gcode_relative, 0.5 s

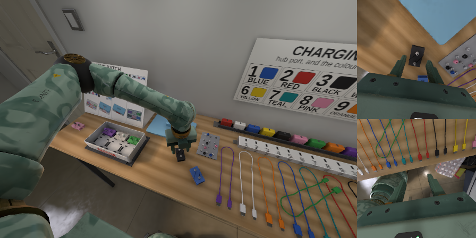R 304 -439 931, 1 0 -100, 0 -100 0, 56. L 454 111 806, 0 0 -100, 50 -86 0, 52. Base. Camera 194 27 1260, 67 24 -70, 34 -94 0

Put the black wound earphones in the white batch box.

T2 G91 G1 X-0.1 Y0.1 Z-23.2 A0.0 B0.0 C0.5 S51.8
